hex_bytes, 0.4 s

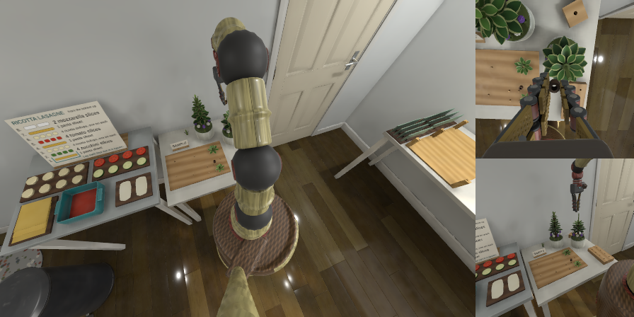R -68 594 733, -1 100 -1, 91 1 41, 15. Base. Camera 959, 0 86 51, 100 0 0

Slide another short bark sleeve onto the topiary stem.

86C8B8836800800800EA9800800800
